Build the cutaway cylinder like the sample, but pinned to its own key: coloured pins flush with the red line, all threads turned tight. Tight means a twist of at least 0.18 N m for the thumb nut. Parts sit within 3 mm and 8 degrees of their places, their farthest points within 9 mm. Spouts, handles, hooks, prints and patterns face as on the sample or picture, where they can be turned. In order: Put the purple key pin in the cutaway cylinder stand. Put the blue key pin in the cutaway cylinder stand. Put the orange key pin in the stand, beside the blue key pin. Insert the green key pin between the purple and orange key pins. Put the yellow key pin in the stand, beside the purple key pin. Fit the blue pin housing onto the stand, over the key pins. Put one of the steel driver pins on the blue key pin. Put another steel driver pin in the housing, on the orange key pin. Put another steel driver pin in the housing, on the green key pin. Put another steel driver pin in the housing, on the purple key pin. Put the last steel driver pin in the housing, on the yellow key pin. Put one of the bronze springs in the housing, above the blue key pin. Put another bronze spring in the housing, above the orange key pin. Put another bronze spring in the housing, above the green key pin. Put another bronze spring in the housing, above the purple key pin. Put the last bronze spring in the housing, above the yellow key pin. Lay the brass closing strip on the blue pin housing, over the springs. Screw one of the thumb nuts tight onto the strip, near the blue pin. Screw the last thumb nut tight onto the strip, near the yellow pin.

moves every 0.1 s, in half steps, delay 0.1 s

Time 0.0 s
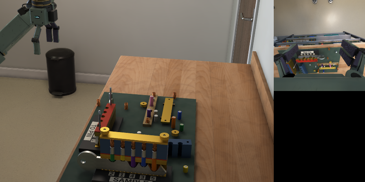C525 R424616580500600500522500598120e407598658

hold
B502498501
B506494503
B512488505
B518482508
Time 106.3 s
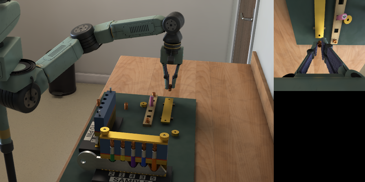C525 R536659604501600501401500516011e453623628

R427442437
R425448436
R423450436
R425452436
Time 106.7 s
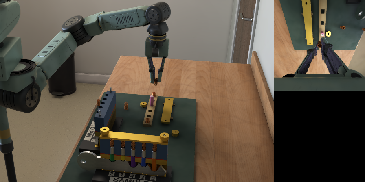C525 R521647591501600501401501516011e445616630

R423454433
R423460433
R421462434
R420464430
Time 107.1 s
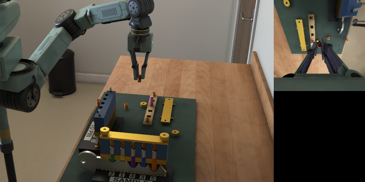C525 R505638578501600501401501516011e439610631

R418468429
R421478432
R423488433e501496496
R432504443e508508500
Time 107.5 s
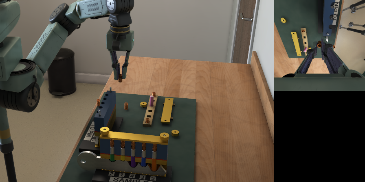C525 R488632564501600501401501515011e435604629

R448520456e507508501
R468528473
R483530486
R496524496
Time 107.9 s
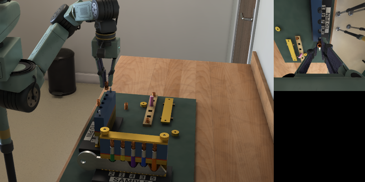C525 R478636556500600501401500516011e436605629

R500516497
R501506499
hold
hold
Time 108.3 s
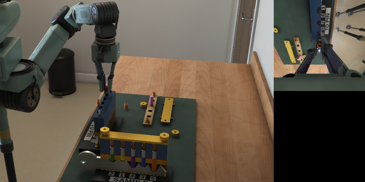C525 R478639555500600500401500515011e436606630

hold
R500504500
R500510500
R500512500
R500512500
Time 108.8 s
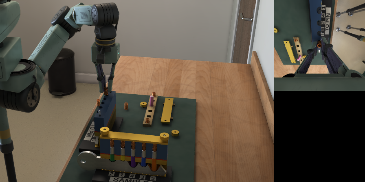C525 R478640555500600500401500515011e436607630

R500510500
R500510500
R500510500
R500512500
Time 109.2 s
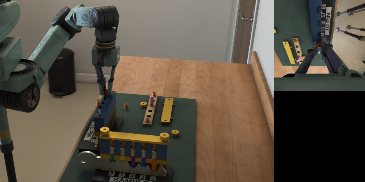C525 R478642555500600500401500516011e436608631

hold
R500504500500500500512
hold
hold
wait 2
